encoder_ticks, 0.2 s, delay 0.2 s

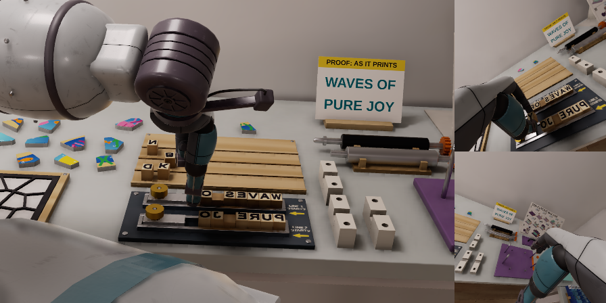R joints 129 63 -63 101 -105 89 -146, 774 -386 314, 0 0 -100, 100 0 0, 119, tips 21 -14 152, 30 130 154, 6 130 155. L joints 121 33 -85 117 50 -105 104, 716 36 67, 2 0 -100, -90 -43 -2, 5, tips 21 -40 153, 23 -77 155, 9 -55 79. Torso joints 283. Camera 26 -273 502, 84 32 -45, 37 -93 5
3516,2770,1331,3195,854,3058,387,119,21,-14,152,30,130,154,6,130,155,3425,2421,1083,3381,2622,855,3226,5,21,-40,153,23,-77,155,9,-55,79,283

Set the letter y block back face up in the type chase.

3515,2771,1331,3196,854,3057,387,119,21,-14,152,30,130,154,6,130,155,3450,2422,1044,3402,2643,869,3258,0,23,-51,150,25,-66,152,9,-56,78,284
